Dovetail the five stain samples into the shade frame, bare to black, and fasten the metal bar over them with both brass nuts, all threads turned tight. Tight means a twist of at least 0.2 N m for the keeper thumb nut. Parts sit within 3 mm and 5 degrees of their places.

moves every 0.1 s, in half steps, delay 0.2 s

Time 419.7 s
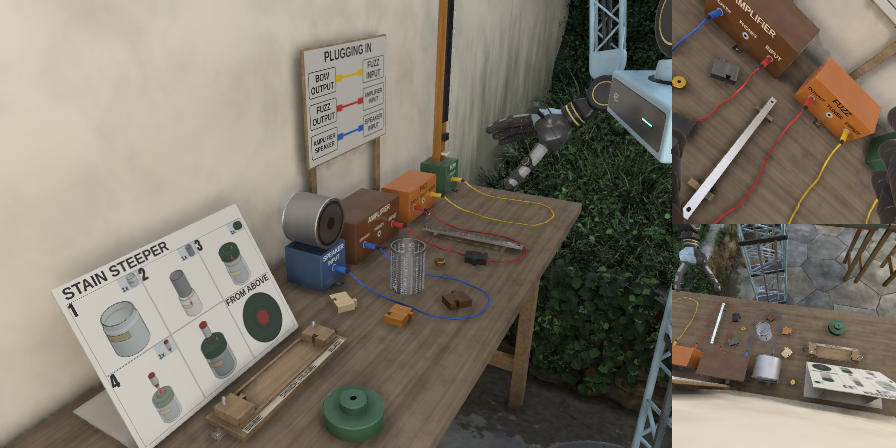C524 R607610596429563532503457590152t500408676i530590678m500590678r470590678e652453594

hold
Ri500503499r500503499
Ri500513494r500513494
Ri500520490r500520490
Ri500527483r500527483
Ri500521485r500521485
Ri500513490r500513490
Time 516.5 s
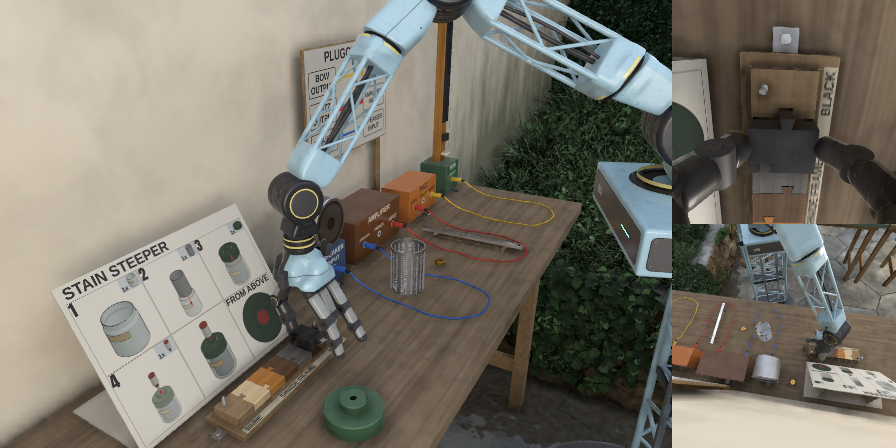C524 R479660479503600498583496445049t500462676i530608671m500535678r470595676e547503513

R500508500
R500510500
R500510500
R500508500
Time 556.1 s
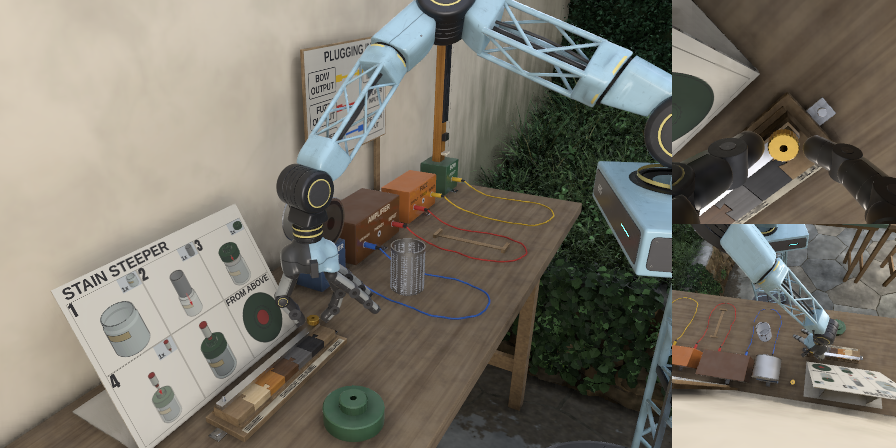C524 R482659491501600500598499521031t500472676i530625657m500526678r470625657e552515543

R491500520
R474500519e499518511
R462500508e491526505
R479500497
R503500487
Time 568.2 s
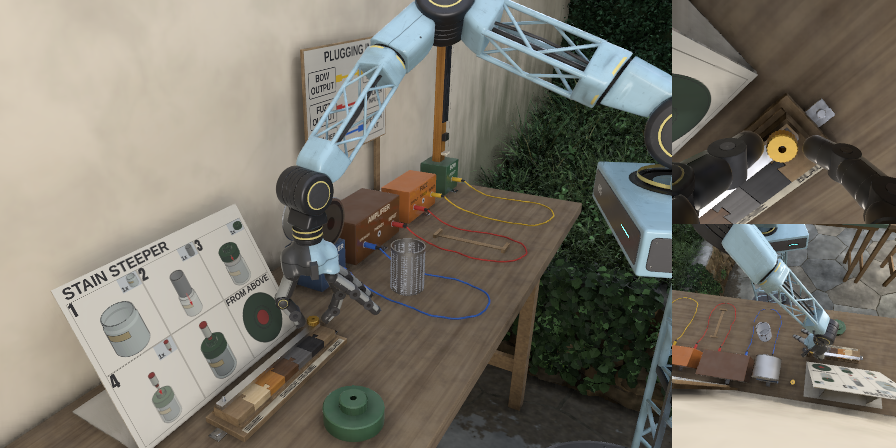C524 R482660491501600501598498521029t500472676i530625657m500524678r470625657e552515543

Rt500499500m500498500
Rt500511496i500497503m500483493r500497503
Rt500523491i500493506m500467483r500493506
Rt500532485i500493506m500456473r500493506
R500500500t500530486i500492506m500457475r500492506
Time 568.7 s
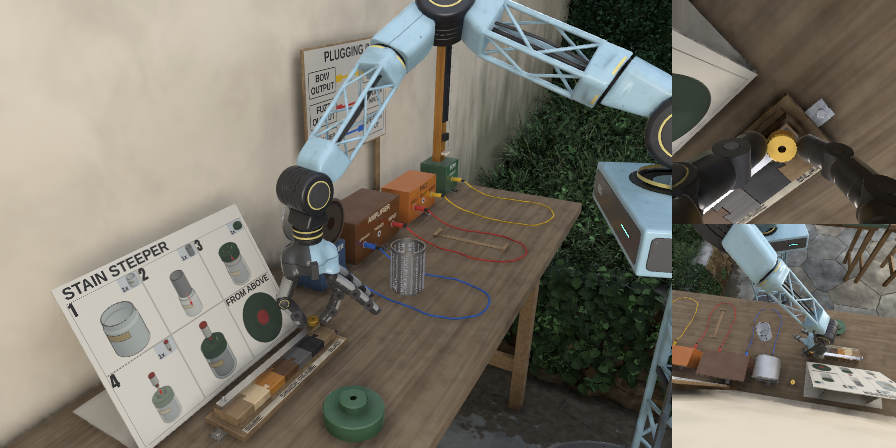C524 R482660491501600501598498521021t500475676i530625657m500519678r470624657e552515543

Rt500530486i500492506m500457475r500492506
R500498500500506500500i500492506r500492506
R500498500500514500500i500492505r500492505
R500500500500524500500i500492505m500456474r500492505
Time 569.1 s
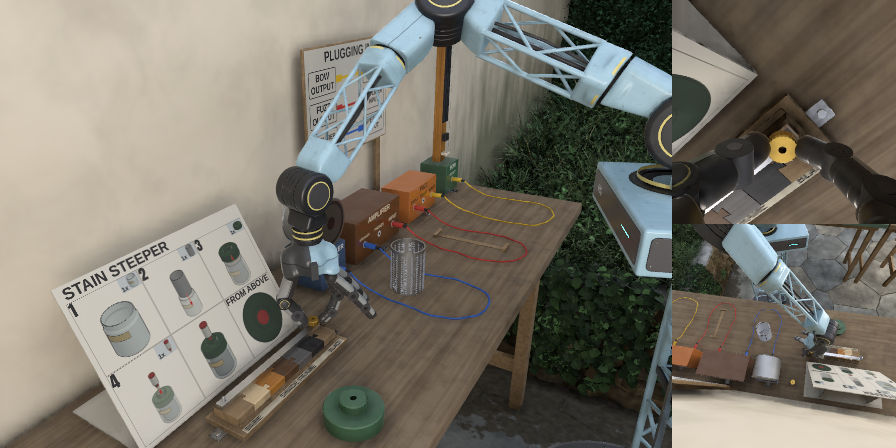C524 R482660491501600501598498520018t500477675i530615665m500518678r470615665e552515543

R500500500500532500500i500492505r500492504e500496497
R500498500498542501500i500492505r500492504
R500498500498548501500i500493504r500493504
R500498500500552500500i500496502r500493503
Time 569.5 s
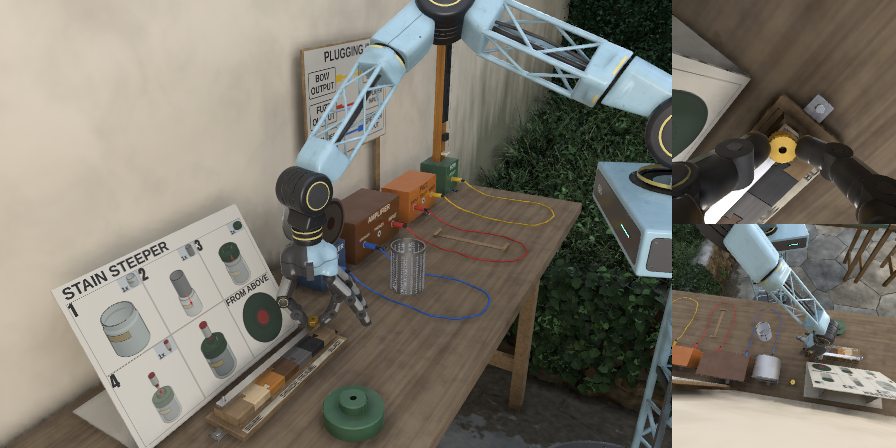C524 R482660491502600501600498504018t500477675i530605671m500518678r470605672e552514541

R500500500500552500500
R500498500500552500500
R500498500500552500500i500498500
R500500500500500500500
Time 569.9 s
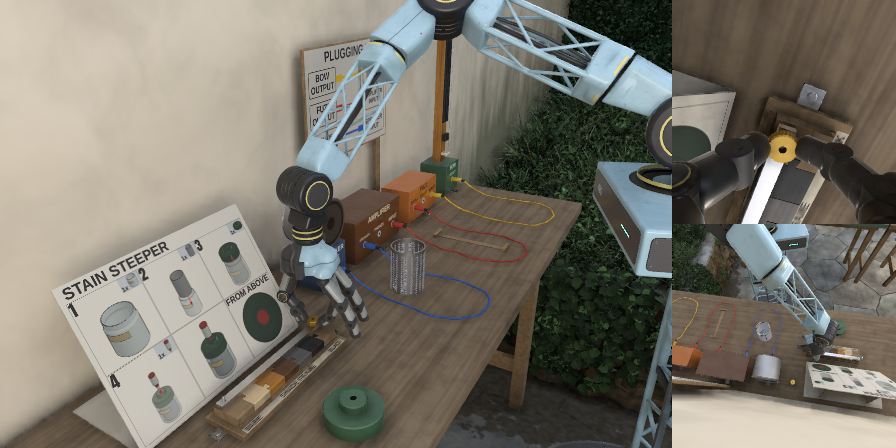C524 R482661491501600500595498468018t500477675i530599675m500518678r470595676e551512538

Ri500497501
hold
hold
hold
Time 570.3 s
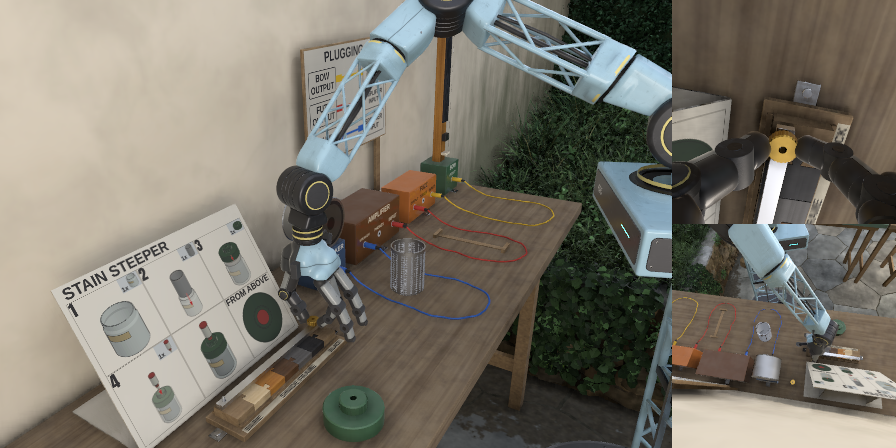C524 R482660491502600499591498459018t500477675i530596675m500519678r470595676e551511537

hold
R500500500500504500500
R500498500500512500500
R500498500500518500500
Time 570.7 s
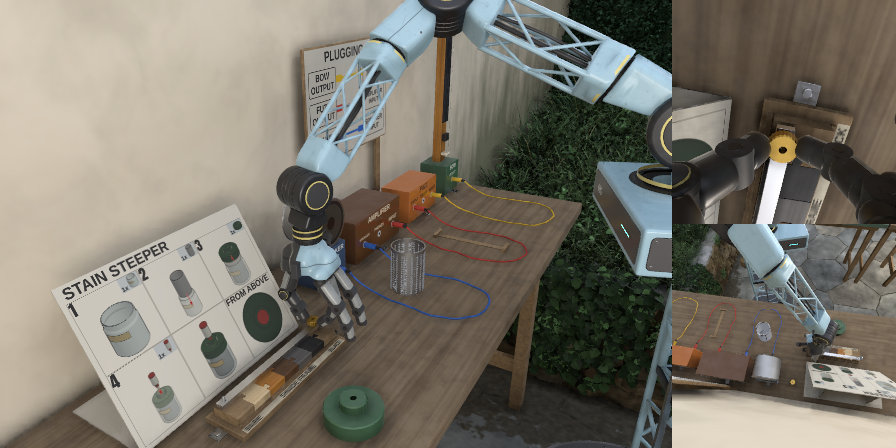C524 R482660491501600499591498459018t500477675i530595676m500518678r470595676e551511537

R500500500500518500500
R502498499500518500500
R502498499500520500500
R502498499500518500500
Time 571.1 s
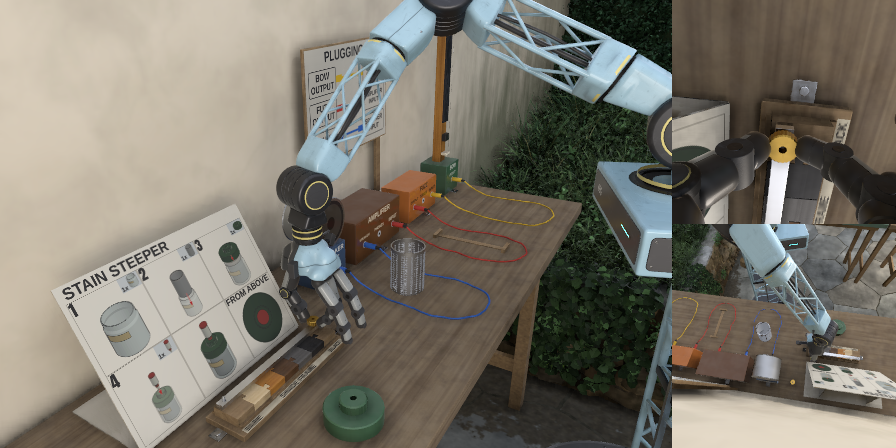C524 R482661491502600499586498449018t500477675i530595676m500518678r470595676e551510536

R502498499500512500500
R500500500500496500500
hold
hold
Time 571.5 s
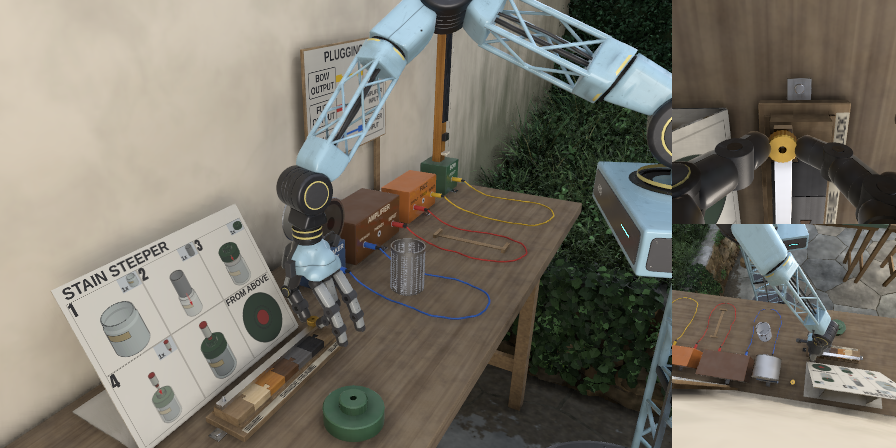C524 R482660491502600499580498440018t500477675i530595676m500518678r470595676e551509534

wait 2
R500498500t500518493m500472487
R500496500t500503499m500495499
Rt500499500m500500501
R502494499m500500499
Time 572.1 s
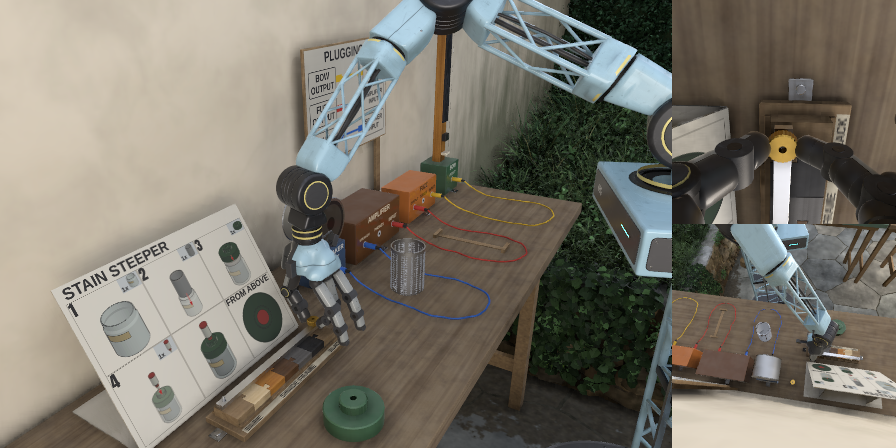C524 R482660491502600499582498443019t500477675i530595676m500519678r470595676e551509535

R500490500t500500499m500500499
R503486500500504500500t500500499m500500499
R507480499500514500500t500497500m500503500
R514474498501528502500t500492500i500513493m500509500r500513493
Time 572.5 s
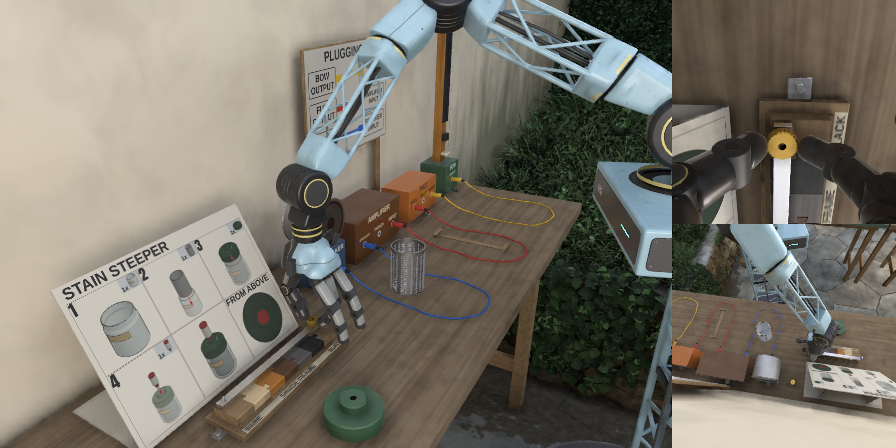C524 R482659491502600499582498443023t500475675i530595676m500521678r470595676e551508534

R523468499501544502500t500489501i500520489m500512500r500520489
R531466500501558502500t500488500i500520488m500513500r500518490
R533470502501564502500t500487500i500515489m500512500r500514490
R533478502500566500500t500487500i500511492m500512500r500511491
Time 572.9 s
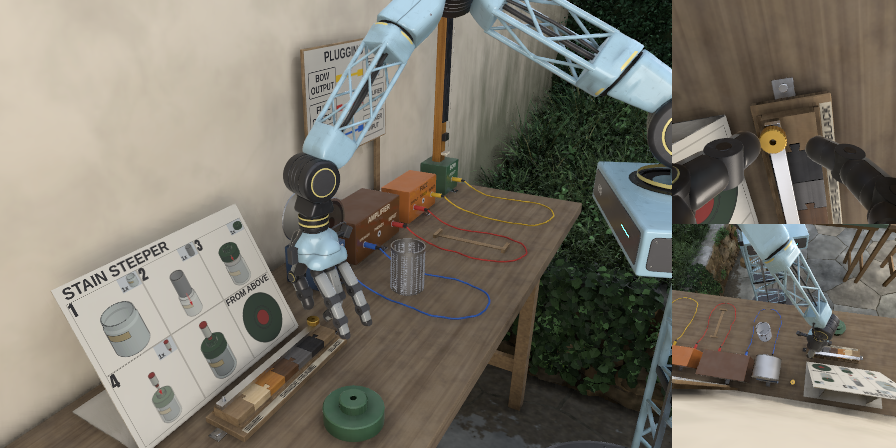C524 R486653491500600499565499424040t500467676i530610668m500530678r470610668e554501532

R533486502500564500500t500487500i500507494m500511500
R532492504500564500500t500488500i500504496m500511500r500505496
R531496503499564498500t500488500i500502498m500511500r500503498
R531498506499564498500t500488500m500512500
